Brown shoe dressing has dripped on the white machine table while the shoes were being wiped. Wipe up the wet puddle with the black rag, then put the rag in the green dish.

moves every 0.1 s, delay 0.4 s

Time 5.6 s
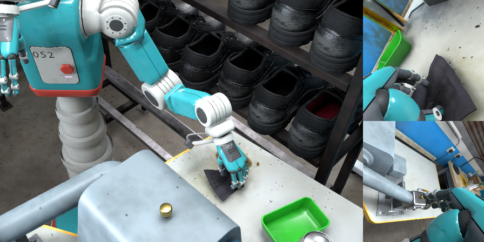C546 R437610381500600500501500400063t510492581i514569582m503570583r492570580l481569568e388592415 L527694395501600498444502582029t510488582i514449583m503450582r492455580l482453572e488678451

L512499519
L511500520
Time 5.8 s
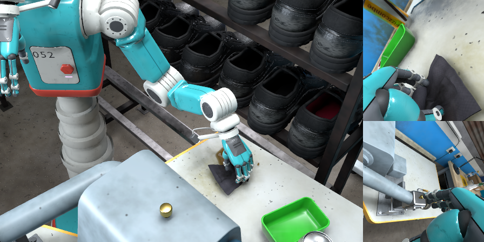C546 R437610381500600500501500400063t510492581i514569582m503570583r492570580l481569568e388592414 L530694399501600498443502582029t510488582i514449583m503450582r492455580l482453572e490678454

L508500520
L502499521
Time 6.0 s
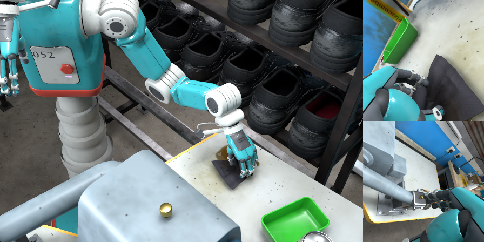C546 R437610381500600500501500400063t510492581i514569582m503570583r492570580l481569568e388592414 L533694402501600498444502582029t510488582i514449583m503450582r492455580l482453572e490678456

L495499520
L487500516
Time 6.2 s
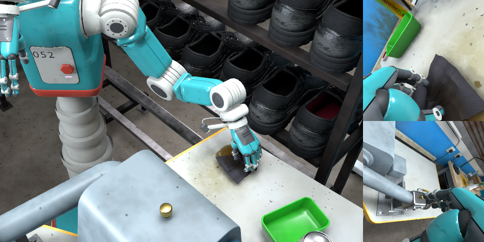C546 R437610381500600500501500400063t510492581i514569582m503570583r492570580l481569568e388592414 L535694406501600498444502583029t510488582i514449583m503449582r492455580l482453572e491677458

L482500510m500501500
L479499502
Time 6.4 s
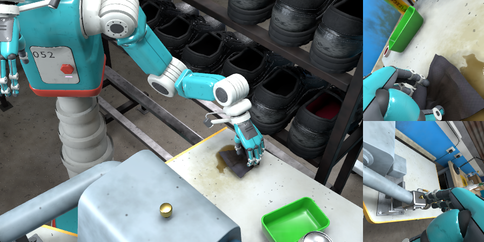C546 R437610381500600500501500400063t510492581i514569582m503570583r492570580l481569568e388592414 L537694411501600498444502582029t510488582i514449583m503449582r492455580l482453572e492677461

L480500495
L484500488
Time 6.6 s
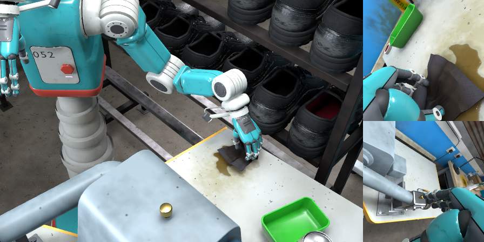C546 R437610381500600500501500400063t510492581i514569582m503570583r492570580l481569568e388592414 L536694415501600498443502582029t510488582i514449583m503449582r492455580l482453572e490677464

L490499483
L497500480i500501500
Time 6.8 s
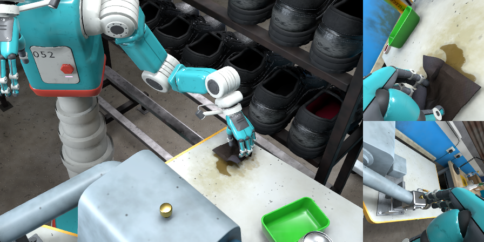C546 R437610381500600500501500400063t510492581i514569582m503570583r492570580l481569568e388592414 L532694416501600498443502582029t510488582i514449583m503449582r492455580l482453572e487678466

L504500481l500501500
L511499485
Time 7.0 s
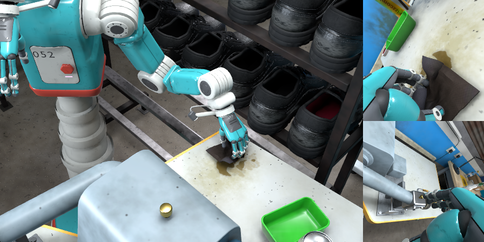C546 R437610381500600500501500400063t510492581i514569582m503570583r492570580l481569568e388592414 L528694414501600498443502582028t510488582i514449583m503450582r492455580l482453572e485679466

L516499489
L519499496
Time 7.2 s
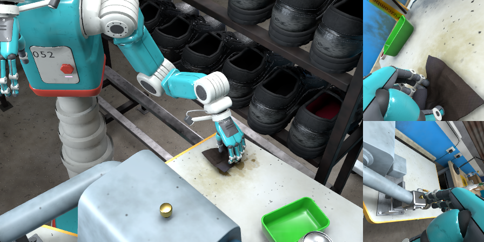C546 R437610381500600500501500400063t510492581i514569582m503570583r492570580l481569568e388592414 L526694410501600498443502582028t510488582i514449583m503451582r492455580l482453572e484679464

L520499503
L518500510
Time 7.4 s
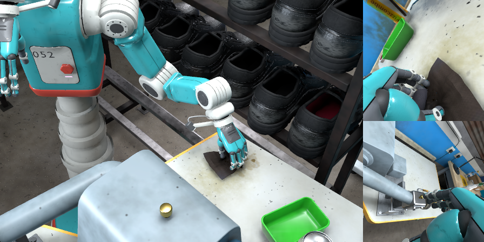C546 R437610381500600500501500400063t510492581i514569582m503570583r492570580l481569568e388592414 L528694406501600498443502582028t510488582i514449583m503451582r492455580l482453572e486679461

L514499516
L508499520
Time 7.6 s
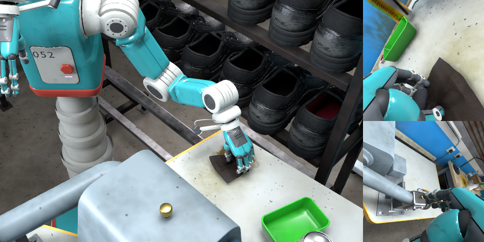C546 R437610381500600500501500400063t510492581i514569582m503570583r492570580l481569568e388592414 L532694404501600498443502582028t510488582i514450583m503451582r492455580l482454572e489678458

L502500521
L496500520
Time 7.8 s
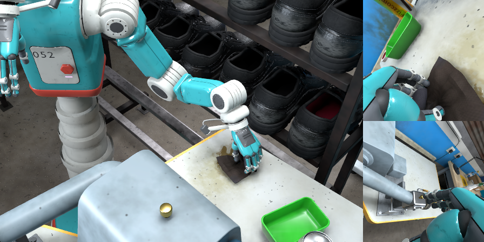C546 R437610381500600500501500400063t510492581i514569582m503570583r492570580l481569568e388592414 L536694405501600498444502582028t510488582i514449583m503451582r492455580l482454572e492677457

L493499517
L495499510
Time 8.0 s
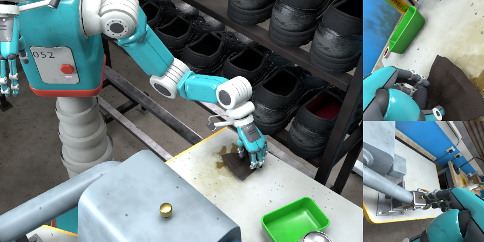C546 R437610381500600500501500400063t510492581i514569582m503570583r492570580l481569568e388592414 L539694408501600498443502582028t510488582i514450583m503450582r492455580l482454572e493676459

hold
hold
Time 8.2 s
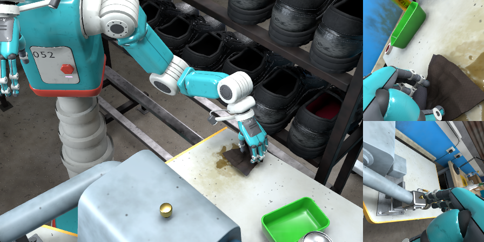C546 R437610381500600500501500400063t510492581i514569582m503570583r492570580l481569568e388592414 L539694413501600498444502582028t510488582i514449583m503450582r492455580l482454572e492676462

hold
hold
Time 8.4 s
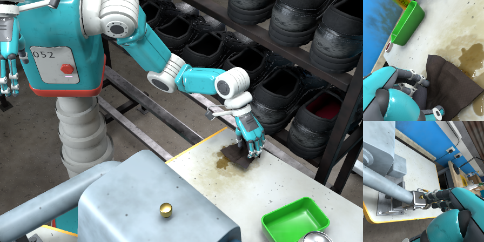C546 R437610381500600500501500400063t510492581i514569582m503570583r492570580l481569568e388592414 L538694416501600498443502582028t510488582i514449583m503450582r492455580l482454572e491677464

L490500500e493504497
L482500498
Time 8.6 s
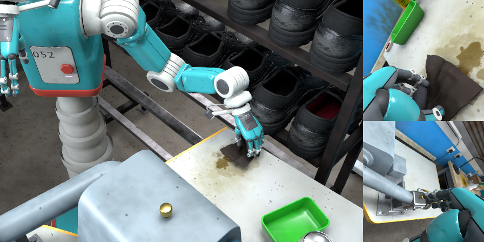C546 R437610381500600500501500400063t510492581i514569582m503570583r492570580l481569568e388592414 L538694416501600498443502582028t510488582i514449583m503450582r492455580l482454572e490677465

L478499498
L478500498
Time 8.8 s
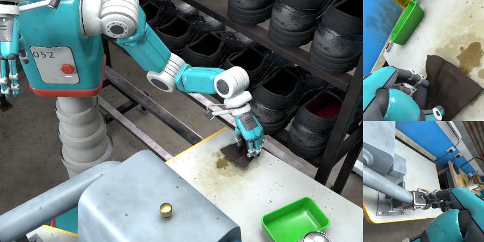C546 R437610381500600500501500400063t510492581i514569582m503570583r492570580l481569568e388592414 L538694416501600498443502582028t510488582i514450583m503450582r492455580l482454572e490677465

L478500496
L479499494
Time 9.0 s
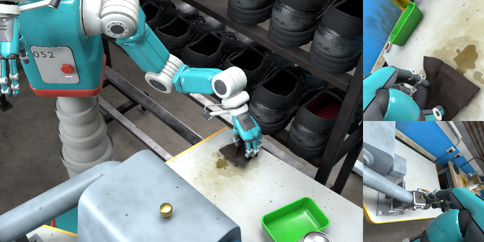C546 R437610381500600500501500400063t510492581i514569582m503570583r492570580l481569568e388592414 L535694416501600498443502582028t510488582i514449583m503450582r492455580l482454572e489677465

L483499489
L488500484
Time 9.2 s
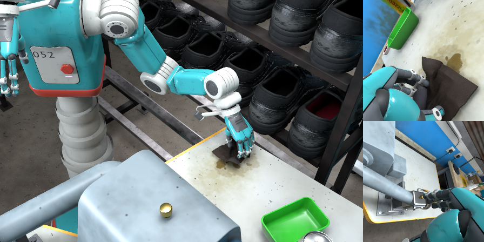C546 R437610381500600500501500400063t510492581i514569582m503570583r492570580l481569568e388592414 L531694415502600498443502582028t510488582i514450583m503450582r492455580l482454572e486679465

L495500482
L502500482
